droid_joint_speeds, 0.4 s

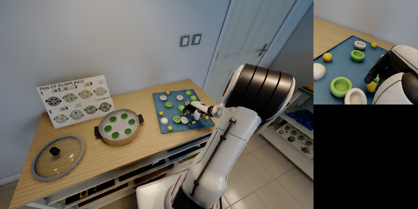R joints 51 21 124 63 55 -122, 507 -239 63, 17 32 -93, 98 -3 17, 47, tips 21 19 177, 21 114 178, 9 62 106, -14 57 93, -30 55 85. Torso joints 528. Base. Camera 19 132 749, 69 -20 -70, -29 -96 0

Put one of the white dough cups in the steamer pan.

[-0.04, 0.10, 0.03, 0.18, -0.06, -0.16, 0.77, 0.000, 0.019, 0.000, 0.000, -0.020, 0.000, 0.000, 0.000, 0.000, 0.000, 0.000, 0.000, 0.000, 0.000, 0.000, 0.000, 0.000, 0.000, 0.000]
